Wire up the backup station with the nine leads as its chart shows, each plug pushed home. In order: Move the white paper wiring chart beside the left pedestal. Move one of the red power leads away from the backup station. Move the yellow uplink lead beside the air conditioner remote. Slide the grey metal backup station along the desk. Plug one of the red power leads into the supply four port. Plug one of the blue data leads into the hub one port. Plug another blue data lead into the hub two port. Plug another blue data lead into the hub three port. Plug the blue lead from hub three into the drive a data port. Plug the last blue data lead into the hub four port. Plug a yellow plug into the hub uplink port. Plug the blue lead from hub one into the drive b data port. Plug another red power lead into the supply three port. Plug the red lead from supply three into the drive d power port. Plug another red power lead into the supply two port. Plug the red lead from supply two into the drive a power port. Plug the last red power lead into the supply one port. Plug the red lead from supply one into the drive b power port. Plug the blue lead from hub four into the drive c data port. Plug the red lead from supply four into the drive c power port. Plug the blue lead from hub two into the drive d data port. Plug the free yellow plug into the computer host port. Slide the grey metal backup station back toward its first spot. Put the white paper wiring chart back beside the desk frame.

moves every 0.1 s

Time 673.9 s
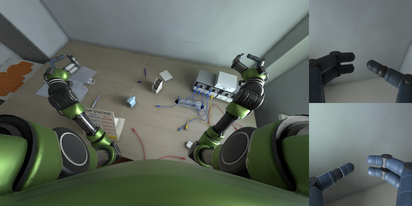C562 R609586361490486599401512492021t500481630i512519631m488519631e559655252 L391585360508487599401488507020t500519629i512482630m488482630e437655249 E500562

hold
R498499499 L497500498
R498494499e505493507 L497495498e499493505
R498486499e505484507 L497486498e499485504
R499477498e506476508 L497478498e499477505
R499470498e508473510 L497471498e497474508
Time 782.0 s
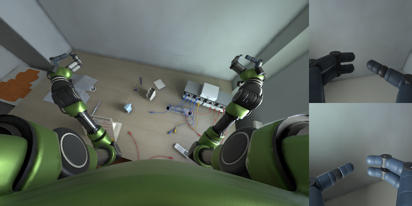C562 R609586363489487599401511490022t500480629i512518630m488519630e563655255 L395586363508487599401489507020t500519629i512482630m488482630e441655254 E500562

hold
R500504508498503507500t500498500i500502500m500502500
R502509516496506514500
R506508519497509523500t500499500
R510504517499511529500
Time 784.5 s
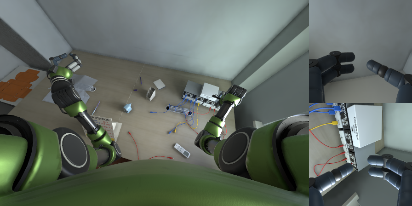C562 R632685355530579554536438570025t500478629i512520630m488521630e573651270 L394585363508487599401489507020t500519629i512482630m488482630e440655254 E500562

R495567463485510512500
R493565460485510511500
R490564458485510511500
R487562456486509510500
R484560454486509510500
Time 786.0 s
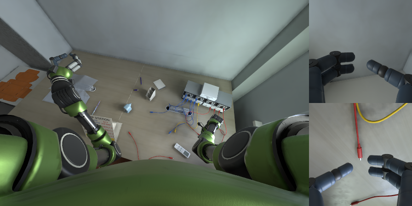C562 R611749302506600495572499569025t500478629i512520630m488521630e569654261 L394585363508487599401489507020t500519629i512482630m488482630e440655255 E500562

hold
hold
R499510499
R499521498
R499527498500501501500
R500526499
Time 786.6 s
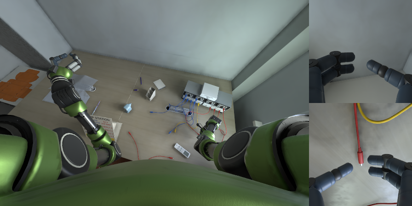C562 R611757301505600494572500569025t500478629i512520630m488521630e572653264 L394585363508487599401489507020t500519629i512482630m488482630e440655255 E500562

R500522499
R499518499
R499513499
R499509499
R499505499
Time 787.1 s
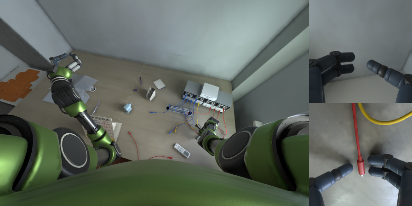C562 R611764301505600494573500569025t500478629i512520630m488521630e577650269 L394585363508487599401489507020t500519629i512482630m488482630e440655254 E500562

hold
hold
hold
Rt500503501i500496500m500496500
Rt500504501i500495500m500495500
hold
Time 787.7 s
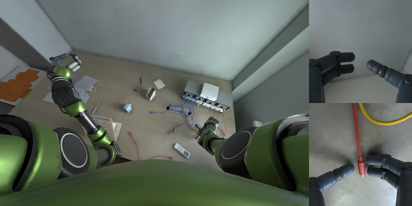C562 R611764301505600494573501569018t500482629i512517630m488517630e578650270 L394586363508487599401489507020t500519629i512482630m488482630e440655255 E500562

Rt500504500i500495500m500495500
Rt500504500i500495500m500495500
Rt500504500i500495500m500495500
Rt500504501i500495500m500495500
Rt500504501i500495500m500495500
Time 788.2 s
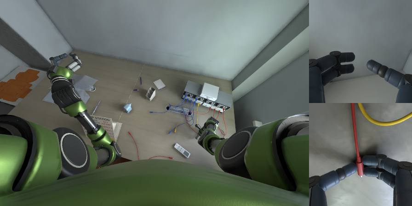C562 R611764301505600494573501569008t500486629i512511631m488511631e578650270 L394585363508487599401489507020t500519629i512482630m488482630e440655255 E500562

Rt500501499i500499499m500498499
Rt500507495i500495496m500495496
Rt500512491i500491493m500491493
Rt500513491i500490494m500490494
Ri500490495
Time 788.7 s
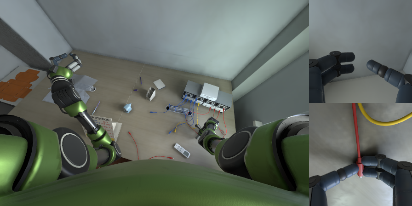C562 R610764301505600494573500569004t500489626i512510629m488510629e578650270 L394585363508487599401489507020t500519629i512482630m488482630e440655254 E500562

Rt500510495i500491496m500491496
Rt500507497i500493497m500493497
hold
hold
Ri500492496
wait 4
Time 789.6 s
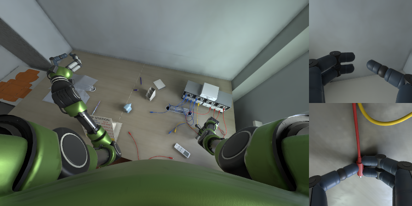C562 R611764301505600494573500569005t500488627i512510630m488510630e578650270 L394585363508487599401489507020t500519629i512482630m488482630e440655254 E500562

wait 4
R500500499
R500501499
hold
Rt500508495i500491495m500492495
Rt500510495i500490495m500491495
Rt500511494i500489494m500490494
hold
R499500499m500490494
R500494500
R502486502
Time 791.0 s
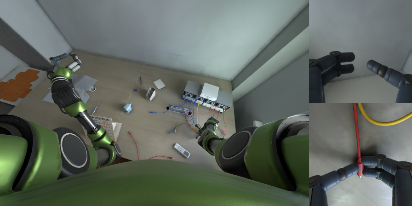C562 R611763301505600494573500569004t500489627i512510630m488510630e577650269 L394585363508487599401489507020t500519629i512482630m488482630e440655254 E500562

R506472507t500508496i500491495m500492495
R511462512501500499500t500507497i500492496m500493496
R519454519502500498500m500492495
R527452523503500496500t500509495i500490495m500491495
R537454525505500494500t500511493i500489494m500490494
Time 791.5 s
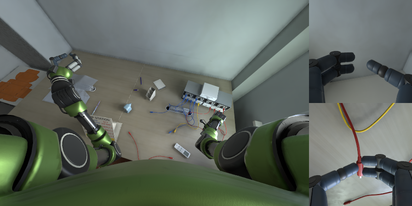C562 R619745309508600497573496569004t500488628i512510630m488509630e574652266 L394585363508487599401489507020t500519629i512482630m488482630e440655255 E500562

R543458525507500493500t500512493i500489493
R547460524508501492500t500511494i500490494
R548460522508501491500t500508496i500492495m500493496
R548458519508500490500
R548457516507499490500
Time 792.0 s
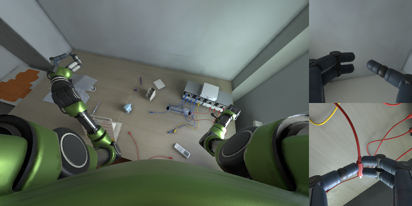C562 R640727320521597509571478567004t500488628i512510630m488509630e579650268 L394585363508487599401489507020t500519629i512482630m488482630e440655254 E500562

R547455514507499490500t500508496
R546453512507499490500
R545452508508498489500
R543450505508497489500
R541449500507495488500
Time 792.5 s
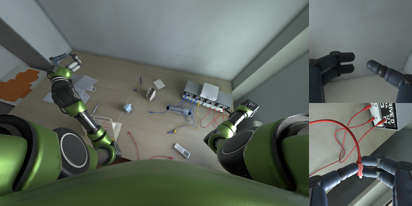C562 R661705325536591522564459565004t500488628i512510630m488509630e585648270 L394585363508487599401489507020t500519629i512482630m488482630e440655254 E500562

R537449496506492488500
R526456489504485488500
R514466483501479488500
R497487480497473490500i500491495m500492496
R485506480492469493500t500510494i500490494m500491495
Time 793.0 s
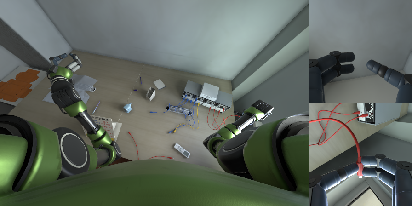C562 R669691320541584536534449579004t500488628i512510630m488509630e584649266 L394585363508487599401489507020t500519629i512482630m488482630e440655254 E500562

R483519485487468495500t500509496i500491495m500492496
R491521494484470495500t500510494i500490494m500491495
R509510505484477494500t500512493i500489493m500490494
R527495513486484492500i500488492
R540478519490491490500t500511494i500489493
